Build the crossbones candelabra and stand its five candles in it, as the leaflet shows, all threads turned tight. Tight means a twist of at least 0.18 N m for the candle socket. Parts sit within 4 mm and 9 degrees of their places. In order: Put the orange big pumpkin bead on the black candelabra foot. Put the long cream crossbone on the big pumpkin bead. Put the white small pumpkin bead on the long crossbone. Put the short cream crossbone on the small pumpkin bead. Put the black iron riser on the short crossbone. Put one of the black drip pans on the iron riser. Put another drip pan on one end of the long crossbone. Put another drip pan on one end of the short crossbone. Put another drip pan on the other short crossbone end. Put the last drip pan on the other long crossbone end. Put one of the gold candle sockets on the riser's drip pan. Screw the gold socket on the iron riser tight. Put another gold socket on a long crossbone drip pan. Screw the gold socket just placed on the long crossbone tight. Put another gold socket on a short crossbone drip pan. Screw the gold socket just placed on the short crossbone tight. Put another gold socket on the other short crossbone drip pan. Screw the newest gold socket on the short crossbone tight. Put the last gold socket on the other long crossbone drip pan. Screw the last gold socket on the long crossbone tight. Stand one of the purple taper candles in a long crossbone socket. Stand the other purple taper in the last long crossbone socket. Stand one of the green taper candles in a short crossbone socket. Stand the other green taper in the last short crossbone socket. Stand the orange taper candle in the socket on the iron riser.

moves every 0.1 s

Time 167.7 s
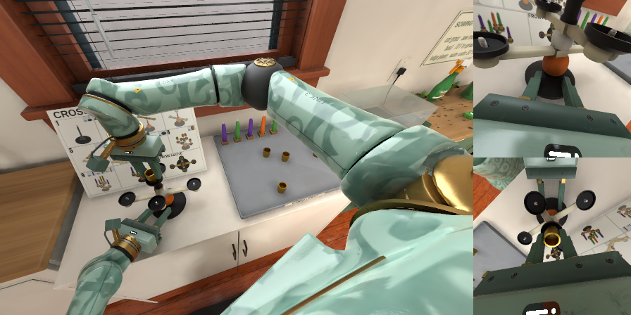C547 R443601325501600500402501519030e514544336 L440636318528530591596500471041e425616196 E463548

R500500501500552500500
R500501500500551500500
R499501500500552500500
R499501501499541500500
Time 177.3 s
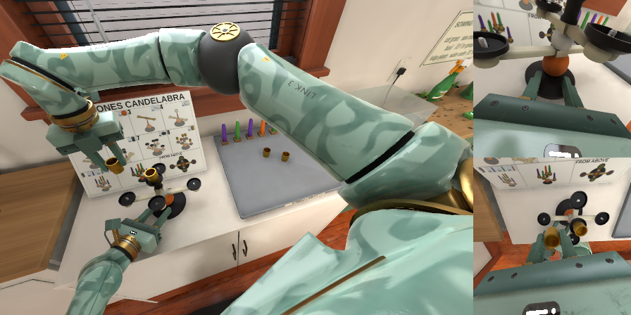C547 R423588322500600500587500550029e497528323 L440637318528530591596500471041e425616196 E463548

R470533498500478501500
R481543500500486501500
R490548502501493500500
R496538503501497500500
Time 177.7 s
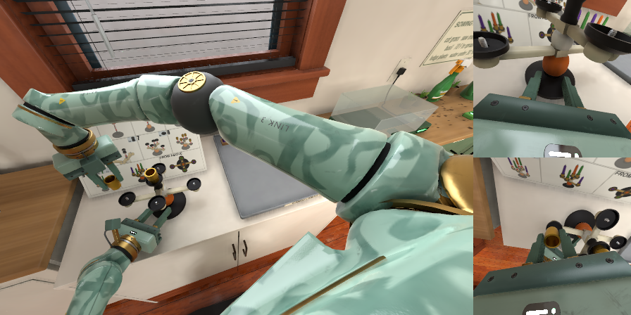C547 R416606321500600500576500565029e487540313 L440637318528530591596500471041e425616196 E463548

R499524502
R500513502
R501508502
hold
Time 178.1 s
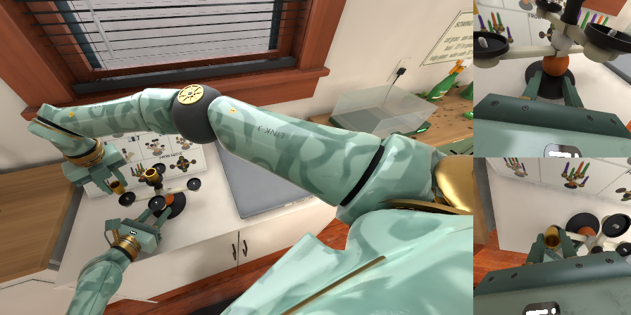C547 R416611322500600500575500566029e486545313 L440637318528530591596500471041e425616196 E463548

R500501501
hold
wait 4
R503501498
R506503495
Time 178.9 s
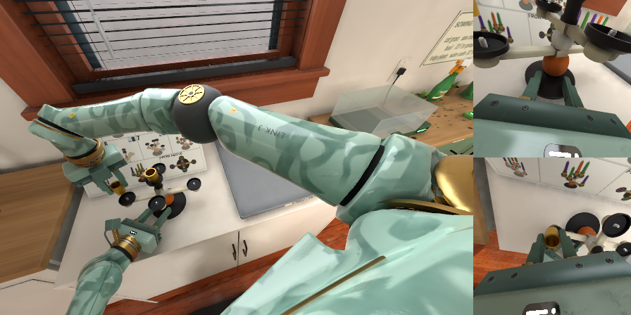C547 R416611321500600500576500565029e487545314 L440637318528530591596500471041e425616196 E463548

R507505494
R507506495
R504507496499500500500
R501507499499501500500
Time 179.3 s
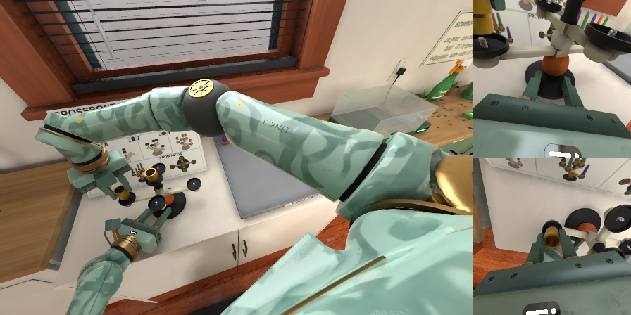C547 R419614319500600500576500565029e490545317 L440637318528530591596500471041e425616196 E463548

R500505500500504500500
R500503501500507500500
R500502501500511500500
R500502501500514500500
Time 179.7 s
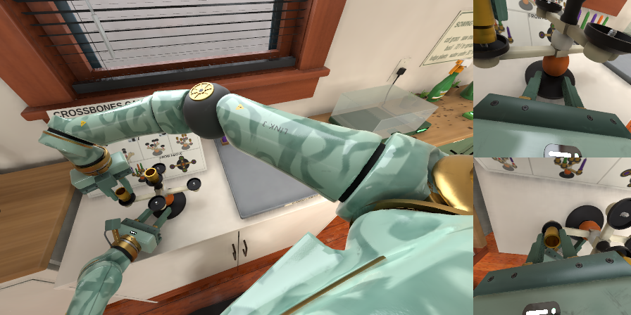C547 R419615319500600500582500557029e490546317 L440637318528530591596500471041e425616196 E463548

R500503500499515500500
R500503500499516500500
R500502501500514500500
R500502501500511500500
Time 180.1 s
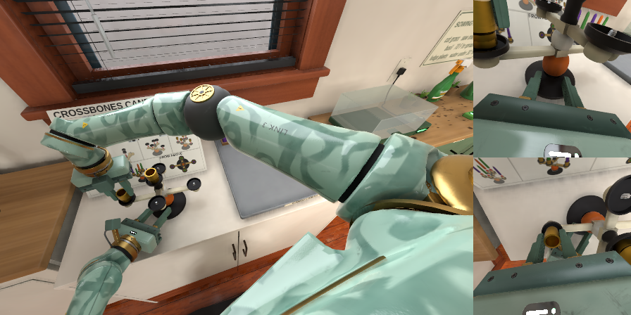C547 R419616319500600500592501539029e490547317 L440637318528530591596500471041e425616196 E463548

R500502501500508500500
R500501501500505500500
hold
hold
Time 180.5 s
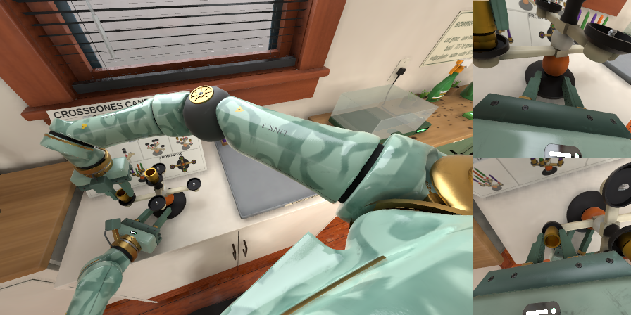C547 R419617319500600500596500529029e489547317 L440637318528530591596500471041e425616196 E463548

R500501501500500500490
hold
R500501501500503500500
R501501501499522500500
